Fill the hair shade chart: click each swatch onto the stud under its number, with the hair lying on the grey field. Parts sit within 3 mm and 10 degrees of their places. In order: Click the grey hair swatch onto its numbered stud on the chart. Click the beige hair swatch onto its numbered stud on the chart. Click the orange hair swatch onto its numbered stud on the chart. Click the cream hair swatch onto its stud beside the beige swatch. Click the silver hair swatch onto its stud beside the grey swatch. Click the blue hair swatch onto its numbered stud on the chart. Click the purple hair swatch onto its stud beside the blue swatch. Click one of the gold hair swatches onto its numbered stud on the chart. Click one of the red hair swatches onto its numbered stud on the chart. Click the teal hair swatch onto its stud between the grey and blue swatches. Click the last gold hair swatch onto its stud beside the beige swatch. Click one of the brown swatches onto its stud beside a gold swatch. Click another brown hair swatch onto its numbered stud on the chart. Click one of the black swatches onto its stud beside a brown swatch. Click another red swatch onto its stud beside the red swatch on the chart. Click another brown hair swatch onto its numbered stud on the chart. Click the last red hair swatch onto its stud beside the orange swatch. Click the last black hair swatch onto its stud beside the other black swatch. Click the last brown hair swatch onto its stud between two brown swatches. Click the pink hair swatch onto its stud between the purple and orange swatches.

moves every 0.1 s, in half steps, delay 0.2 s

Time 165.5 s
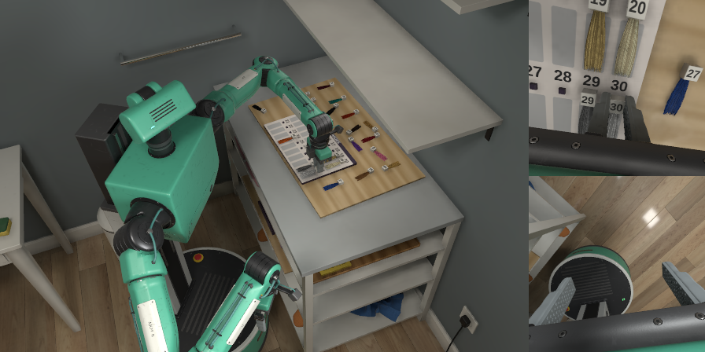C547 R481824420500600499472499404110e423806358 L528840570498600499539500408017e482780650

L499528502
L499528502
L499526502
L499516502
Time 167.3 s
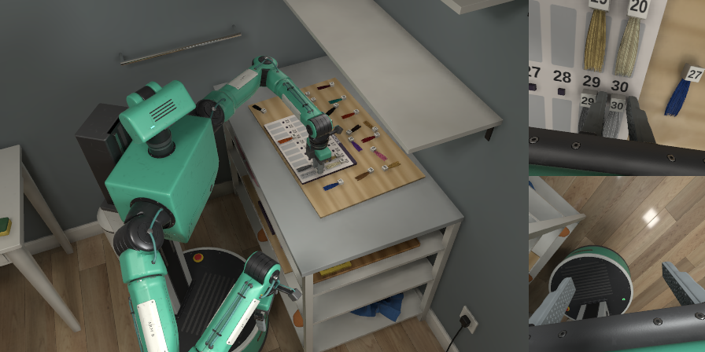C547 R481824420500600499472499404110e423806358 L528840570498600499539500408025e481779651

L500474497
L512472489
L527474478501500498507
L542486465
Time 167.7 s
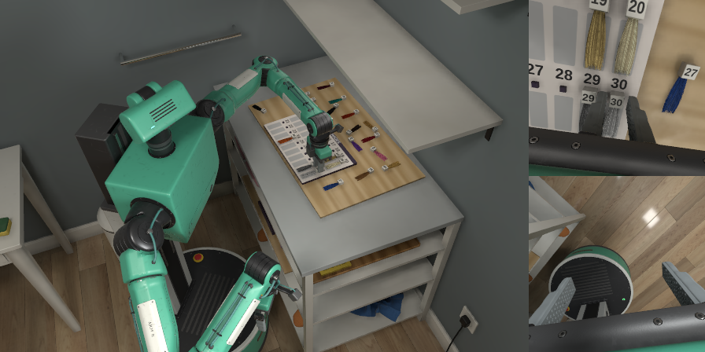C547 R481824420500600499472499404110e423806358 L529836570498600499539500408025e483779650

L555498457501502498500
L561506452
L556508456
L542506465
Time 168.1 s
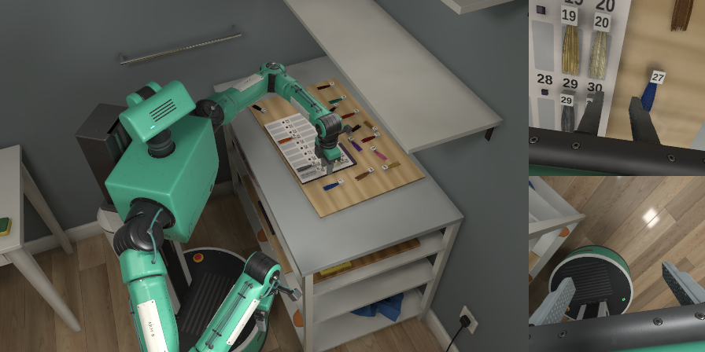C547 R481824420500600499472499404110e423806358 L539834562499600500538500408032e494786641

L527504478
L511502491
hold
hold
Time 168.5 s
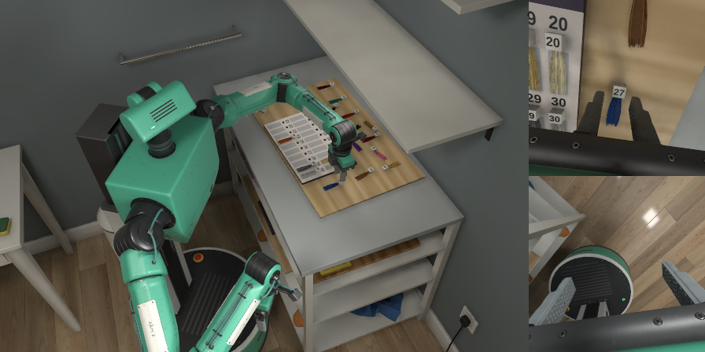C547 R481824420500600499472499404110e423806358 L548836556499600500538500408032e499789635

hold
hold
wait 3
L497508503501502498500
L497518503
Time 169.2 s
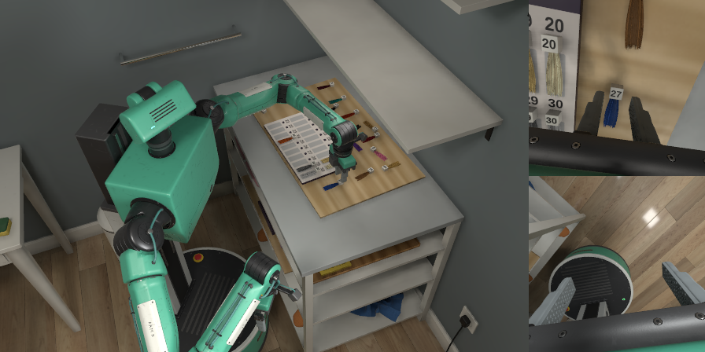C547 R481824420500600499472499404110e423806358 L548836556499600500538500408032e499789635

L499528502500500497500e498504499
L500530500e498504499
L499522502
L499514502500500500468
